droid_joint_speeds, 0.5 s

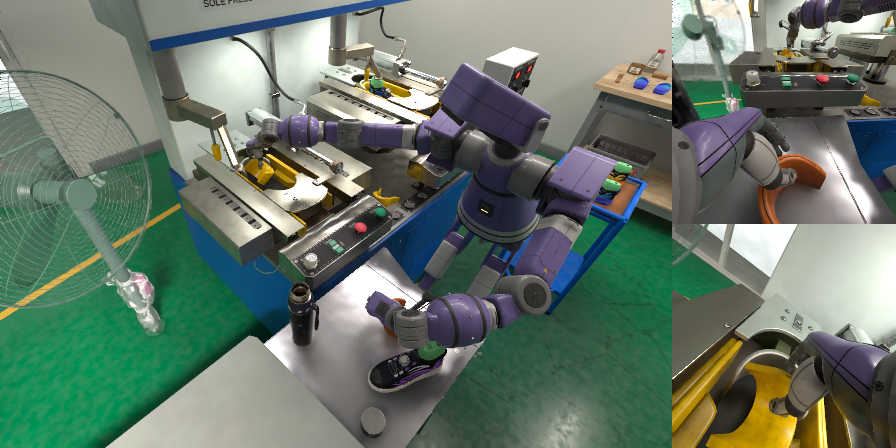R joints 93 67 -52 21 40 -60 53, 384 -821 96, -1 -6 -100, -4 -100 6, 27, tips 15 18 125, 15 76 125, 6 44 74, -10 40 66. L joints 89 12 -58 52 102 -87 -37, 501 -25 53, -56 -9 -82, -17 99 0, 27, tips 15 -26 124, 21 -68 125, 4 -67 125, -12 -68 121. Torso joints 426. Camera 1021 242 887, -53 -50 -68, -71 71 3

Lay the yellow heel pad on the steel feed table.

[0.04, -0.05, -0.01, -0.11, -0.01, 0.05, -0.04, 0.86, 0.000, 0.017, 0.000, 0.000, -0.013, 0.000, 0.000, 0.000, 0.000, 0.000, 0.000, 0.000, 0.16, 0.23, 0.08, 0.36, 0.10, -0.07, 0.18, 0.40, 0.000, 0.021, 0.000, -0.001, -0.019, 0.000, 0.000, -0.023, 0.000, 0.000, -0.022, 0.000, 0.001]
